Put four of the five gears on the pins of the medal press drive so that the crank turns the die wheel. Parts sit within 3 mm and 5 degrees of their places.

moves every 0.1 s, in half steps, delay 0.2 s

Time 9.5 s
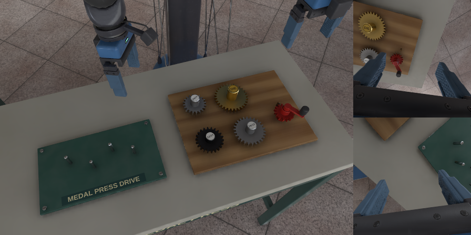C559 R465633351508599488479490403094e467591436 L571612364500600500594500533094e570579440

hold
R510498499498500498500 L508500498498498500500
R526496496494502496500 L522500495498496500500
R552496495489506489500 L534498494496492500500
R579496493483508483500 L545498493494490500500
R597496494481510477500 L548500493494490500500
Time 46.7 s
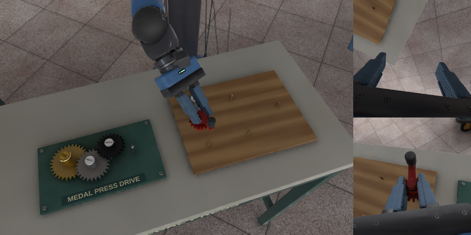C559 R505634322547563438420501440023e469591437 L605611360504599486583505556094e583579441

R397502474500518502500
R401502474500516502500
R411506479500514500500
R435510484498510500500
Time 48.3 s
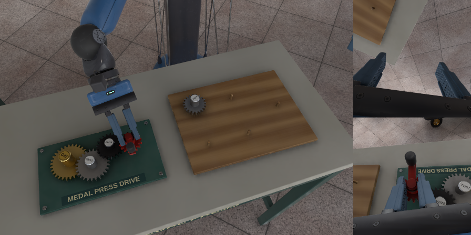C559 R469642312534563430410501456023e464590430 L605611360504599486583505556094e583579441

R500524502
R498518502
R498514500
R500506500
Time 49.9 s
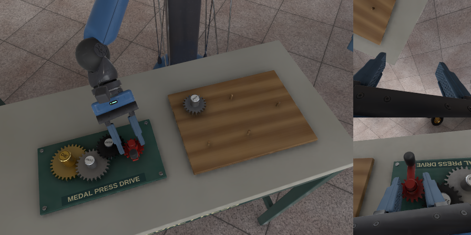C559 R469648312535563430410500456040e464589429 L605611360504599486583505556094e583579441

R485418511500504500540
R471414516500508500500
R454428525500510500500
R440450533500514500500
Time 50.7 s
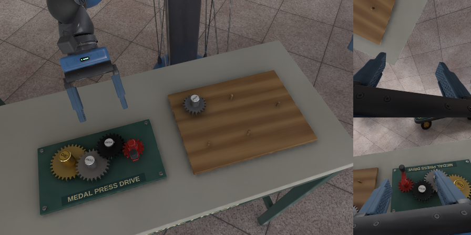C559 R455623322526563427406500467080e464592441 L605611360504599486583505556094e583579441

R500500500
hold
hold
hold
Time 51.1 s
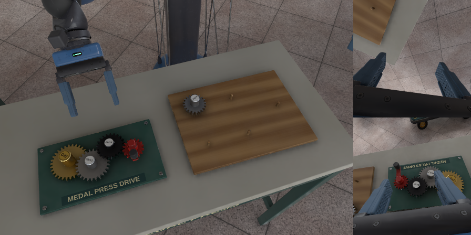C559 R453623323525563426405500468080e464592441 L605611360504599486583505556094e583579441

hold
hold
hold
hold
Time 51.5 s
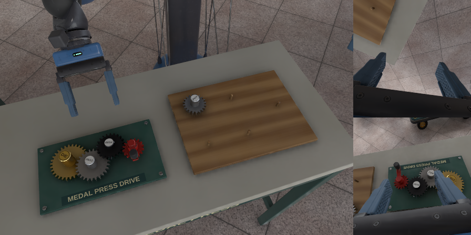C559 R453623323525563426405500468080e464592441 L605611360504599486583505556094e583579441

hold
hold
hold
hold
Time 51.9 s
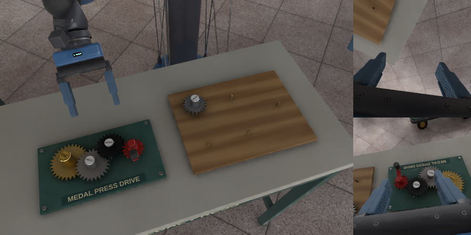C559 R453623323525563426405500468080e464592441 L605611360504599486583505556094e583579441

hold
hold
hold
hold
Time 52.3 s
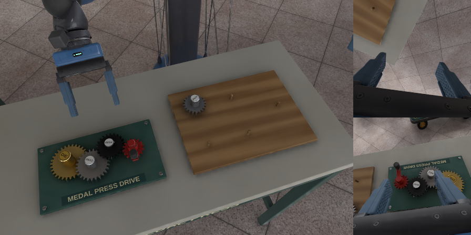C559 R453623323525563426405500468080e464592441 L605611360504599486583505556094e583579441

done
